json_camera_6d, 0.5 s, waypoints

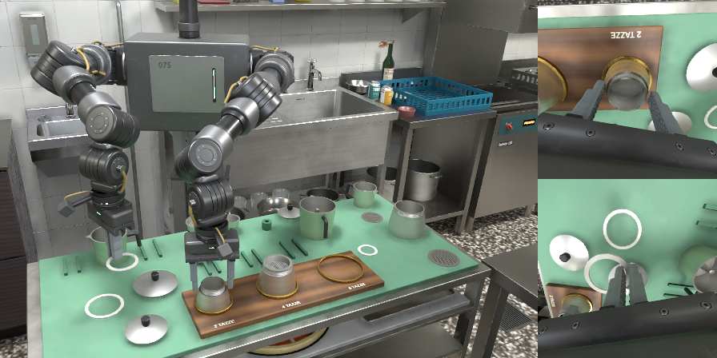R -335 161 1050, -3 91 42, -72 -31 62, 7. L -122 227 1046, -3 91 42, -98 5 -17, 64. Base. Camera 727, 3 -91 -41
{"right": {"position": [-0.335, 0.161, 1.050], "rotation": [-0.690, 0.283, -0.666, -0.723, -0.306, 0.619], "gripper": 0.007}, "left": {"position": [-0.122, 0.227, 1.046], "rotation": [0.172, 0.415, -0.893, -0.985, 0.045, -0.168], "gripper": 0.064}, "base": [0.000, 0.000, 0.000]}

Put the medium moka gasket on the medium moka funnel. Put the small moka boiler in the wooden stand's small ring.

{"right": {"position": [-0.336, 0.160, 1.050], "rotation": [-0.691, 0.282, -0.665, -0.722, -0.306, 0.620], "gripper": 0.004}, "left": {"position": [-0.111, 0.207, 1.042], "rotation": [0.175, 0.415, -0.893, -0.984, 0.047, -0.170], "gripper": 0.064}, "base": [0.000, 0.000, -0.001]}
